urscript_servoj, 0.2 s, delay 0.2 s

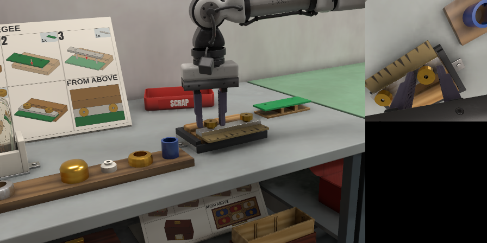R joints 19 91 -94 102 -90 86 -91, 673 267 860, 0 0 -100, 11 99 0, 37. Torso joints 626. Base. Camera -120 494 1128, 93 -20 -31, -22 -97 -5
servoj([0.3311, 1.5959, -1.6492, 1.7745, -1.5653, 1.4924, -1.5934])
rq_move(170)
set_torso([0.626])
set_base([0.000, 0.000, 0.0000])

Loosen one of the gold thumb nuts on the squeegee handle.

servoj([0.3359, 1.5820, -1.6451, 1.7767, -1.5764, 1.4922, -0.6423])
set_torso([0.629])
